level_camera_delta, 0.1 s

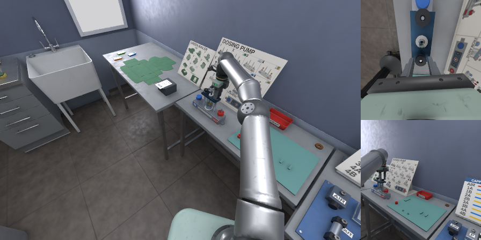R 227 557 709, 0 100 0, 70 0 71, 36. Base. Camera 729, 0 74 67, 100 0 0

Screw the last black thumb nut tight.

R500500500500446500500 B500500500
